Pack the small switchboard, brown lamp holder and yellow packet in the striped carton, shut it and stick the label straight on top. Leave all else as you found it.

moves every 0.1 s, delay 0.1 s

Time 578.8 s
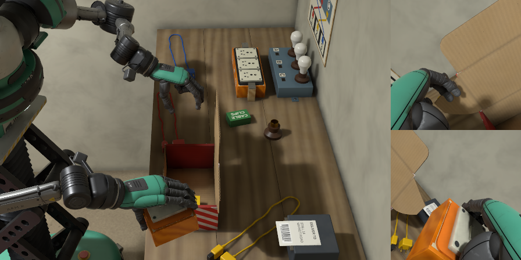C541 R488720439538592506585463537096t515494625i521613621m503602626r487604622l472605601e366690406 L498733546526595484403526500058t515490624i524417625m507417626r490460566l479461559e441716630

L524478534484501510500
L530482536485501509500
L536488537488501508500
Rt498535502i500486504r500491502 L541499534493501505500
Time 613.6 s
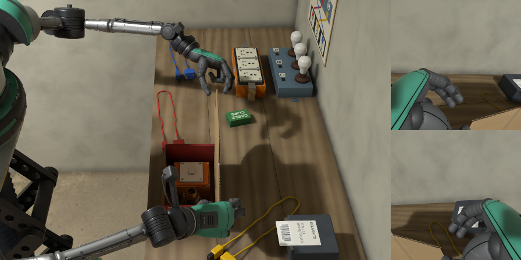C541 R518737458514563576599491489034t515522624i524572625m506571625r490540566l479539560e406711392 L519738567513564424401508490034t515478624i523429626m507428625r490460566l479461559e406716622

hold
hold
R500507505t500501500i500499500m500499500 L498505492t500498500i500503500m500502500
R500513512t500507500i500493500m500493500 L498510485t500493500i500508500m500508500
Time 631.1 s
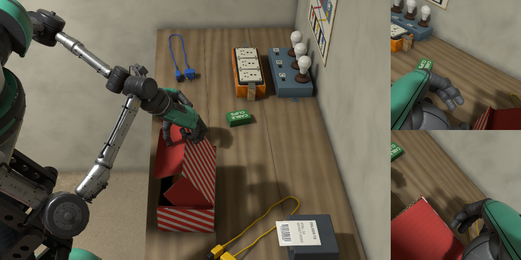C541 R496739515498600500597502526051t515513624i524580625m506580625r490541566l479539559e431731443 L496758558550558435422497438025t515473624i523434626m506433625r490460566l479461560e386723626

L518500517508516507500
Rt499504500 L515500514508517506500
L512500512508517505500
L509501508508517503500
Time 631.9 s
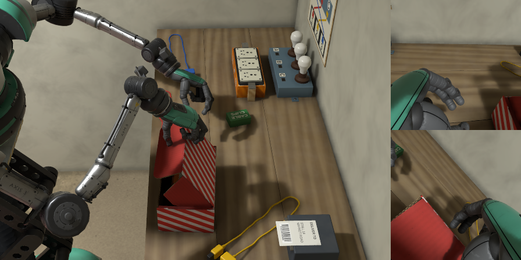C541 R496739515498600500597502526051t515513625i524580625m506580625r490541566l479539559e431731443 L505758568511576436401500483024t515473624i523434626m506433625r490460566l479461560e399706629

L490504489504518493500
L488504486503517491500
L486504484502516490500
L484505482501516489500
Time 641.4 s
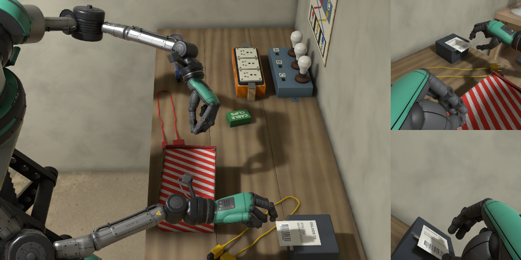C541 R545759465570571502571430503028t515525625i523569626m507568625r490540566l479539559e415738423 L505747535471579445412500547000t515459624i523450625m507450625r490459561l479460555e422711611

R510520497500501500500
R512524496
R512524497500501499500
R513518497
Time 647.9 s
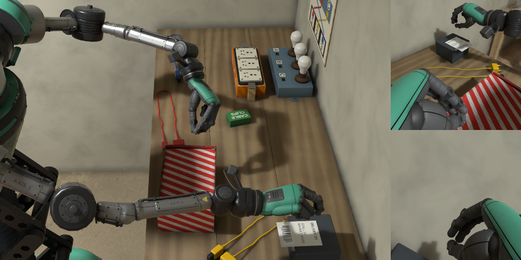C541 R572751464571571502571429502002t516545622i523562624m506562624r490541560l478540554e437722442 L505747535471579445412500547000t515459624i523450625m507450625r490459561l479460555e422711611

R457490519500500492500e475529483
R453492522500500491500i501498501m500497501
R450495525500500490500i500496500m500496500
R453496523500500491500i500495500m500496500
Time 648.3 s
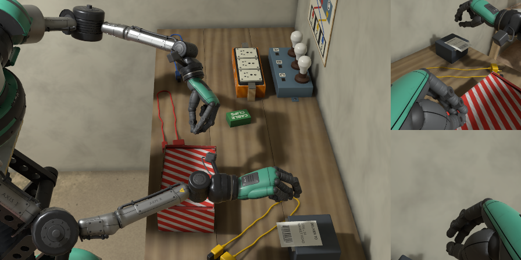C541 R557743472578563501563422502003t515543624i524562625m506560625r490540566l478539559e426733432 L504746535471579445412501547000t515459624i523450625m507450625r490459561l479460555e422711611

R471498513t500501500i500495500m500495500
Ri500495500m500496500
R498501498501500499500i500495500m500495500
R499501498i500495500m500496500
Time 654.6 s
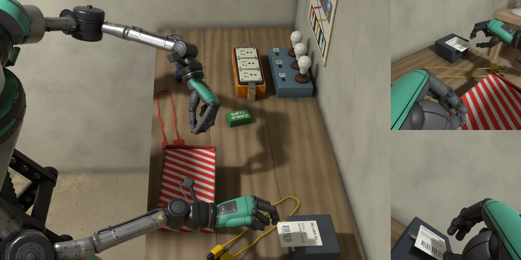C541 R546759462571570504570429503025t515527624i524567625m506567625r490540565l478540557e416738422 L505747534471579445412500547000t515459624i523450625m507450625r490459561l479460555e422711611

Rl501500501
hold
Rl501499501
hold
hold
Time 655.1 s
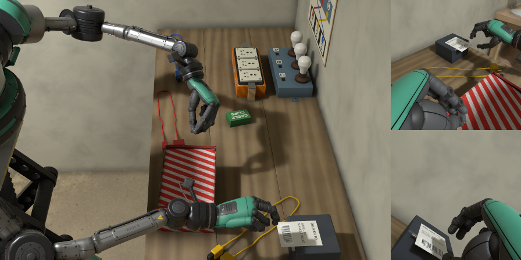C541 R546759462571570503570429503028t515525624i524568625m506568625r490540566l479540559e416737422 L504747535471579445412501547000t515459624i523450625m507450625r490459561l479460555e422711611

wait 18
R500503499
R506514499
R512525500e512504528
R516527501e515504535
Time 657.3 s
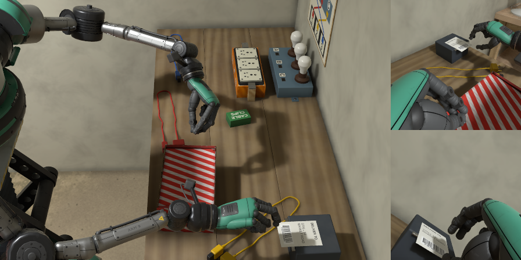C541 R547762462571570503570429503028t515525624i524568625m506568625r490540566l479539560e417738424 L504747535471579445412501547000t515459624i523450625m507450625r490459561l479460555e422711611

R519522500e517501540
R519513500e520496540
R517506500t500502500i500497500m500498500e521490534
R510501500t500504500i500495500m500496500e516490520
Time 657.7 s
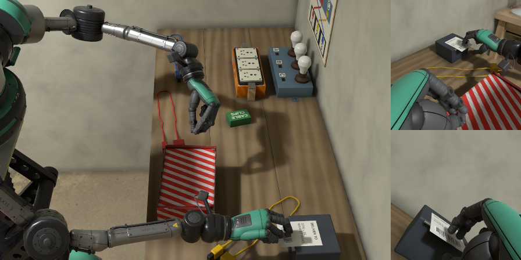C541 R556771463571571504571429504028t515525624i524568625m506568625r490540566l479539560e422739438 L505747535471579445412500547000t515459624i523450625m507450625r490459561l479460555e422711611

R502499500i500495500m500496500e509494507
R498497499t500504500i500495500m500496500e505495501
R497496498t500503500i500499500m500496500e504495500
R497496498t500503500m500496500e504496501
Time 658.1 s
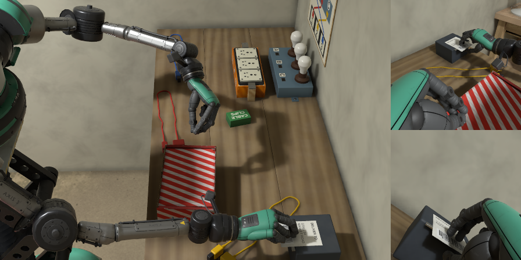C541 R559772463571571504571429503019t515529624i524563626m506564625r490540566l479539560e426737441 L504747535471579445412500547000t515459624i523450625m507450625r490459561l479460555e422711611

R498497499t500503500m500496500e504497502
R498497499t500503500i500501500m500496500e504497503
R498497499t500504500m500495500
Rm500495500
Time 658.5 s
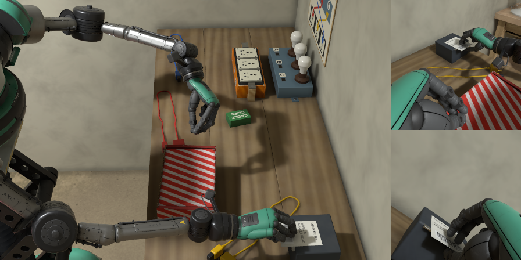C541 R559770463571571503571429503013t515533624i524563626m506559625r490540566l479539560e426736440 L504747535471579445412500547000t515459624i523450625m507450625r490459561l479460555e422711611

Rt500504500m500495500
R498499498t500504500m500499500
hold
Rt499504500m500500499
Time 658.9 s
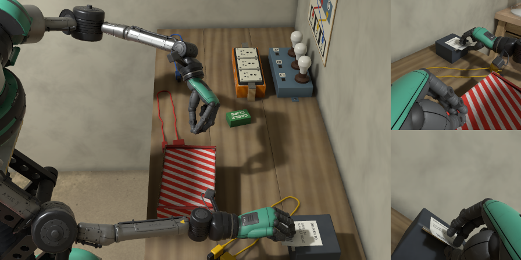C541 R559770463571571503570429503008t516536624i524564626m506555626r490540566l479539560e426736439 L504747535471579445412501547000t515459624i523450625m507450625r490459561l479460555e422711611

R498500499t499504500
Rt500504500
Rt500503499i500497499m500498499
Rt501510495i499493498m499493497r500501498l500501498
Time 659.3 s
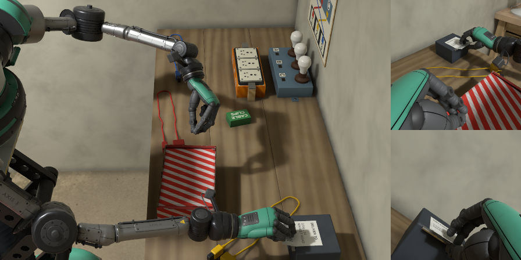C541 R559770463571571503570429503005t515540624i524564626m506556625r490540566l479539560e426736439 L505747535471579445412500547000t515459624i523450625m507450625r490459561l479460555e422711611

Rt502518492i498490497m499489495r500500497l501500497
Rt502518491i498491497m499488494r500500497l501500497
Rt502516493m499487494r500500497l501500498
Rr500500497l500500498
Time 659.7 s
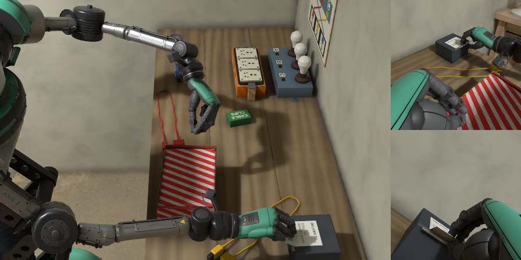C541 R559770463571570503570429504000t515545622i523557624m506556625r490540563l479539557e426736439 L505747535471579445412500547000t515459624i523450625m507450625r490459561l479460555e422711611

Rr500500497l500500498
Rr500500497l500500498
Rr500501497l500501498
Rm500487493l500501498
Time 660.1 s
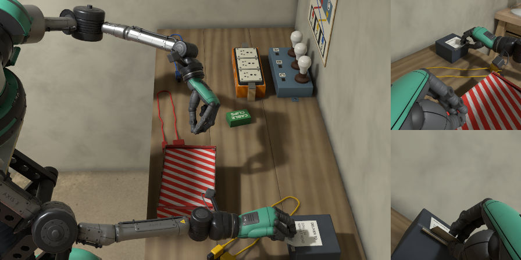C541 R559770463571570503570429504000t515545622i522557624m505556625r490540560l479539555e426736439 L505747535471579445412500547000t515459624i523450625m507450625r490459561l479460555e422711611

Rt502514494r500501498l500501498
hold
hold
Rr500501499l500501499
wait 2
Rr499502499
hold
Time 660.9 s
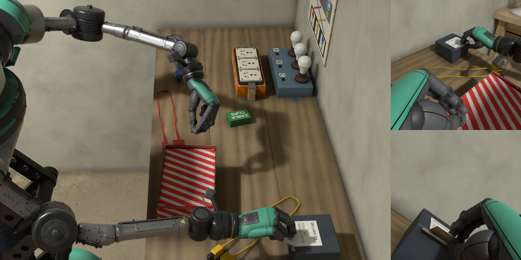C541 R559770463571570503570429504000t515545622i522557624m505556625r490542556l478542551e426736439 L505747535471579445412500547000t515459624i523450625m507450625r490459561l479460555e422711611

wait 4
Rt501513494
hold
hold
hold
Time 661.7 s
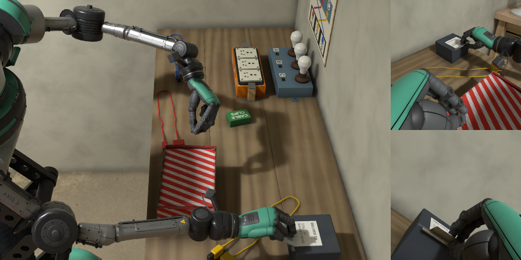C541 R559770463571570503570429504000t515545622i522557624m505556625r490543556l478542551e426736439 L505747535471579445412500547000t515459624i523450625m507450625r490459561l479460555e422711611

hold
hold
hold
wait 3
Rt501512495m500486493
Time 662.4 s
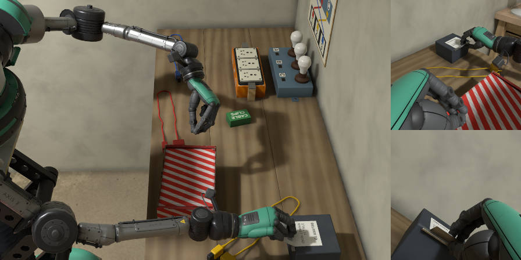C541 R559770463571570503570429504000t515545622i522557624m505556625r490543556l478542551e426736439 L505747535471579445412500547000t515459624i523450625m507450625r490459561l479460555e422711611

R497499498
R500495498
R503490498
R506487498t500513495i500494498
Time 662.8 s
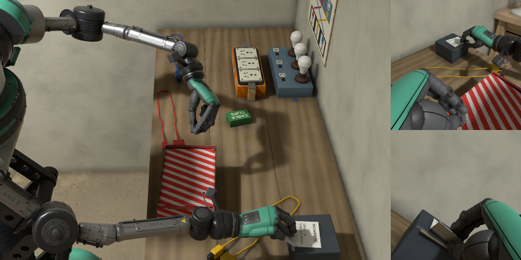C541 R560768463571571503571429504000t515544623i522557624m506553624r490543556l478542551e426736439 L505747535471579445412501547000t515459624i523450625m507450625r490459561l479460555e422711611

R509483499
R511482500
R513479500
R513478500
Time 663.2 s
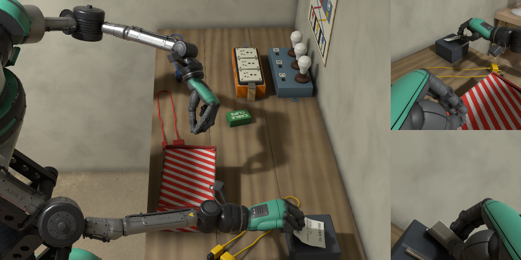C541 R565761463571571503571429503000t515544623i523557624m506553624r490543556l478542551e430731439 L505747535471579445412500547000t515459624i523450625m507450625r490459561l479460555e422711611

R512477499
R511474499
R506471501500501499500
R490472506500501497500
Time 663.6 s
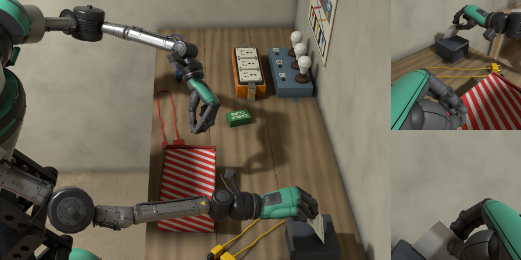C541 R571751464571570503570429503000t515544623i523557624m506553624r490543556l478542551e436723440 L505747535471579445412501547000t515459624i523450625m507450625r490459561l479460555e422711611

R471478514500501494500e485513477
R456486519500501492500i499493497m499489494
R448491522500501490500
R446494523500502489500
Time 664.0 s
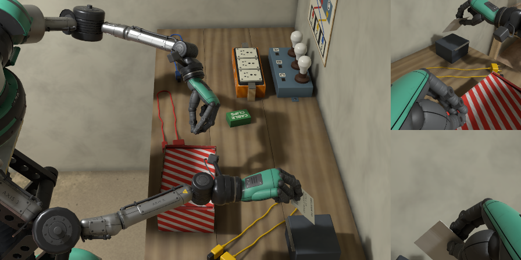C541 R558742471577564502564423503000t515544623i523556624m507553624r490543556l478542551e430728430 L505747535471579445412500547000t515459624i523450625m507450625r490459561l479460555e422711611

R447495524500502489500e472526497
R448496524500502491500
R448498525500502492500
R449501527500501493500
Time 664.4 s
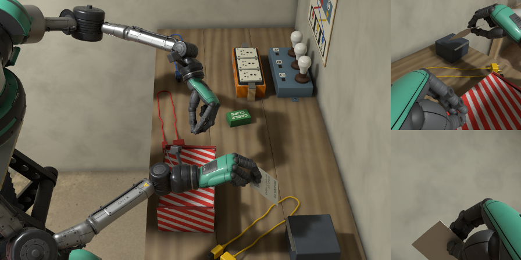C541 R536739481585553499553415502000t515544623i523556623m507553624r490543556l478542551e416739425 L504747535471579445412500547000t515459624i523450625m507450625r490459561l479460555e422711611

R450503528500501494500e481516510
R451504529501502495500e483515513
R452505530501502496500e484515517
R452508531501502497500e484515519
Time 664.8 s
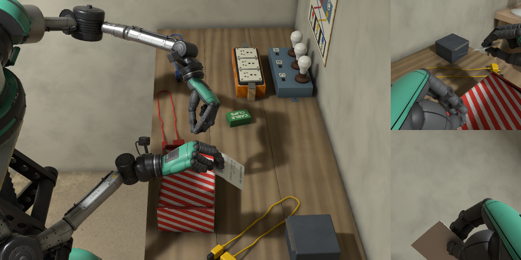C541 R516740494589546497546411500000t515544623i523556623m507553624r490543556l478542551e406746427 L504747535471579445412501547000t515459624i523450625m507450625r490459561l479460555e422711611

R452508531501501497500
R453508531501501497500
R459507527501502498500
R476505515501501499500
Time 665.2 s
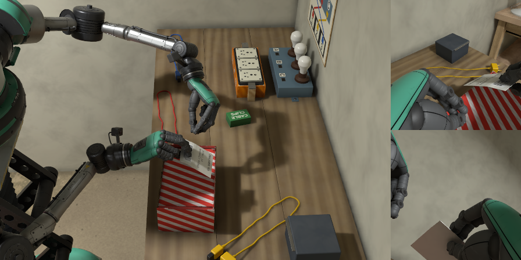C541 R496744508590543496543410499000t515544623i523556623m507553624r490543556l478542551e397752433 L504747535471579445412500547000t515459624i523450625m507450625r490459561l479460555e422711611

hold
hold
hold
hold
